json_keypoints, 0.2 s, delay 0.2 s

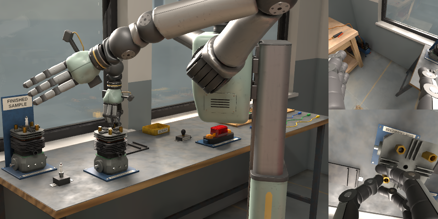R 505 -283 201, 1 0 -100, 29 96 0, 8, tips 0 -9 143, 23 -4 141, 0 17 147, -23 -4 141. L 470 420 470, 86 -7 -50, -8 -100 0, 126, tips 0 76 145, 23 -74 147, 0 -74 147, -23 -74 147. Base. Camera -1 1462 661, 16 -96 -22, -99 -17 1
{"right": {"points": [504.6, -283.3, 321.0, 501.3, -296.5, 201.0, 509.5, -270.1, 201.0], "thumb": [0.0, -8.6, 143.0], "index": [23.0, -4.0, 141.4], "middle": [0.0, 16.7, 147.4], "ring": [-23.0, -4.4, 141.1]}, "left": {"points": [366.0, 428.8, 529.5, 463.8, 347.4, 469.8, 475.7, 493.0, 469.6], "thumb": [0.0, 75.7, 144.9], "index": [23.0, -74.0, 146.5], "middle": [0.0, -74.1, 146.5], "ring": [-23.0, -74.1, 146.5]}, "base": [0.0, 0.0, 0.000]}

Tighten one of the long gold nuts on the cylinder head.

{"right": {"points": [506.8, -280.3, 320.8, 503.3, -295.1, 200.8, 512.4, -265.9, 200.8], "thumb": [0.0, -10.6, 142.7], "index": [23.0, -2.5, 141.4], "middle": [0.0, 18.5, 147.3], "ring": [-23.0, -2.9, 141.1]}, "left": {"points": [366.7, 428.7, 529.3, 464.5, 347.4, 469.7, 476.4, 493.0, 469.4], "index": [23.0, -74.1, 146.5]}, "base": [0.1, -0.1, 0.000]}
